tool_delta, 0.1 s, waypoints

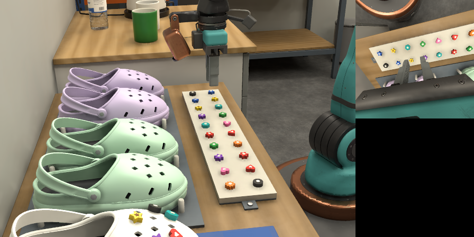R 70 352 995, 0 100 -1, 12 -1 -99, 27. Camera 446, -1 41 91, 100 3 0

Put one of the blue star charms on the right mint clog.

R516408528501500502500
